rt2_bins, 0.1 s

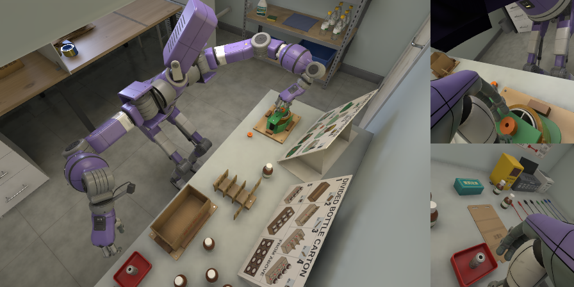R 419 -619 176, 0 0 -100, 57 -82 0, 40, tips 15 20 125, 23 74 125, 6 74 125, -10 40 66. L 550 277 103, 0 1 -100, 52 85 1, 27, tips 11 -26 124, 23 -69 125, 5 -66 125, -11 -43 56. Base. Camera 794 -569 935, -38 46 -81, 80 60 -3

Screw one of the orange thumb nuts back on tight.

0 128 128 128 128 128 128 150 128 128 128 128 128 128 128 128 128 128 128 128 128 128 128 128 127 170 174 129 128 128 128 128 128 128 128 128 128 129 130 128 128 128
